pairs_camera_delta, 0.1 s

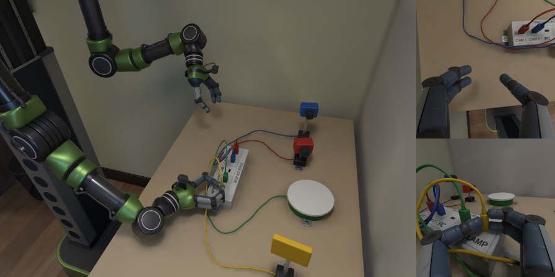R 46 142 838, 98 -17 11, 19 60 -78, 6, tips 0 -13 127, 12 10 130, -12 10 130. L 12 -127 1041, 42 81 41, -48 58 -66, 50, tips 0 34 146, 12 -33 147, -12 -33 147. Base. Camera 705, -5 -77 -64

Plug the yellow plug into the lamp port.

R: position x=+0 y=+4 z=+4 rotation rx=+0.1 ry=-0.1 rz=+0.2 grip=-6 thumb thumb_x=+0 thumb_y=+13 thumb_z=-8 index index_x=+0 index_y=-12 index_z=-7 middle middle_x=+0 middle_y=-12 middle_z=-7 | L: position x=+0 y=+0 z=+0 grip=+1 thumb thumb_x=+0 thumb_y=+0 thumb_z=-1 index index_x=+0 index_y=+0 index_z=-1 middle middle_x=+0 middle_y=-1 middle_z=+0 | base forward=+0 left=+0 turn_left=+0.0
